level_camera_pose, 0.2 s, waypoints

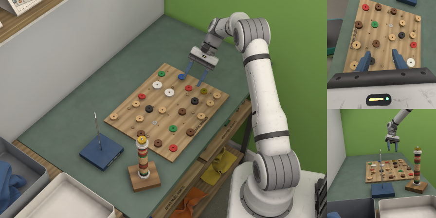R 116 1236 1220, -45 76 -48, -88 -26 40, 53. Base. Camera 2175, 0 76 65, 100 0 0
R529809555455576452412474540053 B500500500

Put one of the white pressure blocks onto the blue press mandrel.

R525812558448573455420478556053
